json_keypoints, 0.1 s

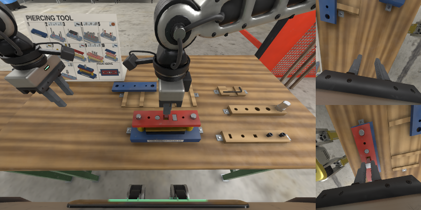R 317 -25 1016, 0 0 -100, 100 1 0, 15. L 358 291 1012, 0 0 -100, -100 -1 0, 38. Base. Head 0 52. Camera 115 0 1285, 62 0 -79, 0 -100 0
{"right": {"points": [317.4, -25.1, 1135.7, 299.7, -25.3, 1015.7, 334.5, -25.1, 1015.6]}, "left": {"points": [358.5, 291.7, 1132.0, 329.2, 291.1, 1012.0, 387.4, 291.5, 1011.9]}, "base": [0.0, 0.0, 0.000], "head": [0.001, 0.908]}

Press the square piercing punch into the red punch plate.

{"right": {"points": [317.2, -24.8, 1126.1, 307.1, -24.8, 1006.1, 327.1, -24.8, 1006.1]}, "left": {"points": [358.2, 291.9, 1132.1, 328.9, 291.3, 1012.2, 387.1, 291.7, 1012.1]}}
